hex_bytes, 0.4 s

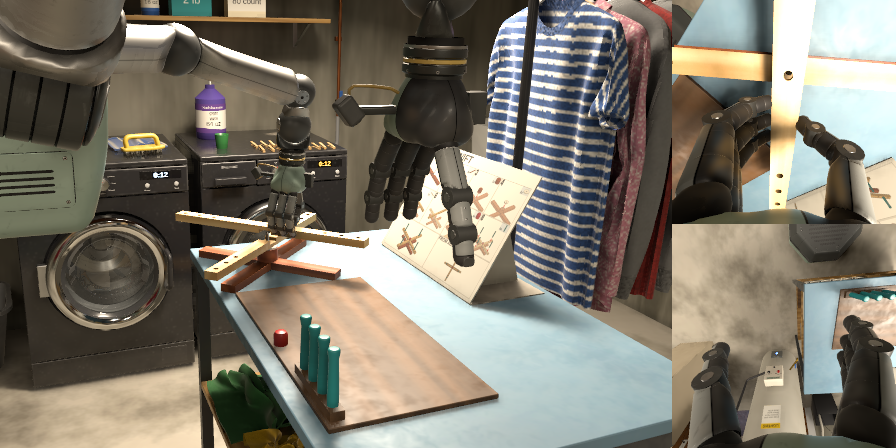R 92 201 668, 0 100 0, -37 0 93, 126, tips 0 -75 145, 23 74 147, 0 74 147, -23 74 147. L -98 474 1539, -5 100 -3, 39 4 92, 24, tips 0 22 144, 23 -20 147, 0 -20 147, -23 -20 146. Base. Camera 580, 1 29 96, 100 -2 0

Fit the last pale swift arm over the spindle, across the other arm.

8088047FC8008008000008008008008008008008008008008008008008068088A8800800800ED180080C80B80080D7F3800800800800800800800800800
